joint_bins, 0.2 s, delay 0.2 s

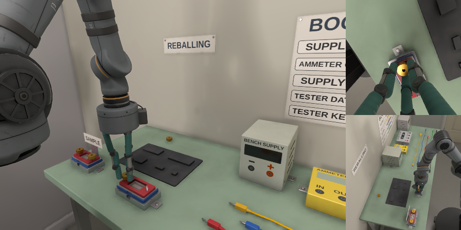R joints 24 -43 30 137 -4 15 87, 452 26 55, 0 0 -100, 95 31 0, 24. Torso joints 810. Base. Camera 146 -393 384, 74 59 -31, 61 -79 -4

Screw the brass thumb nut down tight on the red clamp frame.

131 122 129 126 126 129 217 40 128 128 128 128
